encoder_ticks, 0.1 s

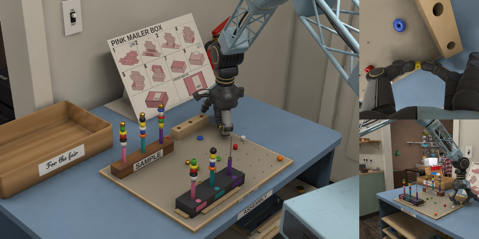R joints 3 58 -3 82 4 37 10, 849 -68 18, 5 -1 -100, 96 -29 6, 11, tips 0 -21 157, 30 120 161, 0 13 160, -30 120 161. Torso joints 617. Camera -453 796 919, 77 -42 -49, -47 -88 1
2077,2713,2009,2978,2092,2466,2157,11,0,-21,157,30,120,161,0,13,160,-30,120,161,617

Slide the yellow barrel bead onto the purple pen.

2077,2703,2008,2982,2092,2471,2157,0,0,-18,157,30,116,165,0,10,159,-30,112,167,617
